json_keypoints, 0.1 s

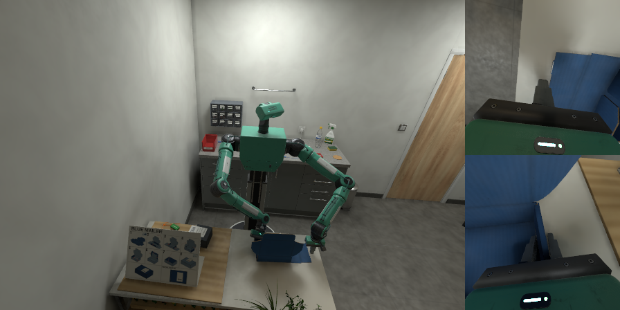R 589 0 907, 70 -16 -70, 2 -97 24, 23. L 550 363 902, 0 1 -100, 4 -100 -1, 0. Base. Camera 1514 -89 2122, -87 -8 -49, -10 99 2
{"right": {"points": [505.0, 19.0, 990.7, 588.1, 21.3, 901.6, 589.0, -20.9, 911.8]}, "left": {"points": [549.6, 361.5, 1022.1, 550.2, 352.6, 902.1, 549.5, 372.6, 902.2]}, "base": [0.0, 0.0, 0.000]}

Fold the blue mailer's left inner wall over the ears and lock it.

{"right": {"points": [502.9, 22.0, 980.0, 588.5, 21.3, 893.5, 588.6, -18.0, 903.5]}, "left": {"points": [545.9, 359.0, 1009.4, 546.6, 350.0, 889.3, 545.4, 370.0, 889.5]}, "base": [0.0, 0.1, 0.000]}
